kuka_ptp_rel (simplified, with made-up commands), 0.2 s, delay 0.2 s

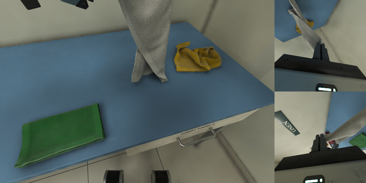R joints 107 45 -66 89 111 -60 -90, 522 -90 1271, 49 77 -41, -31 -29 -91, 2. L joints 124 50 -95 126 72 -51 7, 455 54 1154, 71 -52 -48, 68 31 67, 3. Torso joints 359. Base. Head 0 52. Camera 115 0 1225, 62 0 -79, 0 -100 0

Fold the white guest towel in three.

R: PTP_REL {A1 1.51, A2 0.22, A3 -2.06, A4 2.40, A5 -5.18, A6 1.75, A7 6.64}
R: GRIP(0.0)
L: PTP_REL {A1 4.35, A2 -2.05, A3 -1.59, A4 -1.55, A5 0.81, A6 -4.44, A7 -1.19}
L: GRIP(0.4)
SET_torso({t1 -1.3})
